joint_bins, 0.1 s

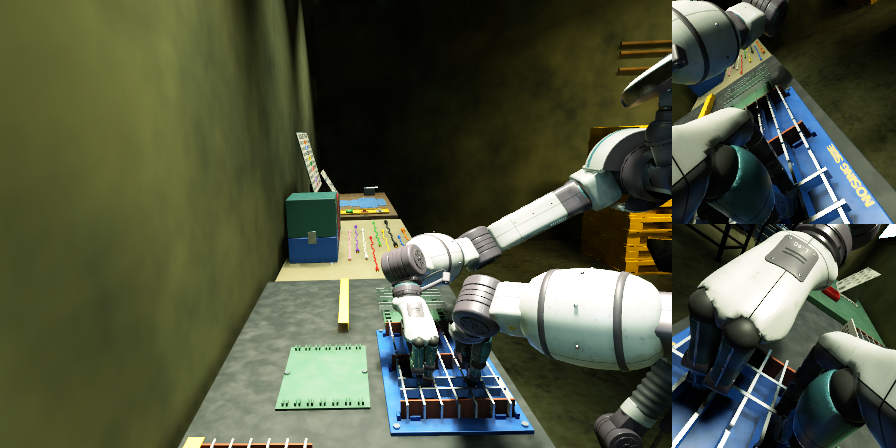R joints 82 8 -62 75 78 -67 -37, 725 232 42, -1 8 -100, 0 100 8, 0, tips 21 46 152, 25 67 155, 9 56 79. L joints 88 62 -79 103 113 -59 -62, 625 232 44, -1 -7 -100, 0 100 -7, 0, tips 21 -47 153, 25 -68 155, 9 -55 79. Torso joints 479. Base. Camera 869 1078 558, 3 -98 -20, -100 -3 -4

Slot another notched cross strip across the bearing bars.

128 128 128 128 128 128 128 0 128 128 128 128 129 128 128 128 128 128 128 128 128 128 128 128 1 128 129 128 128 128 128 128 128 128 128 128 128 128
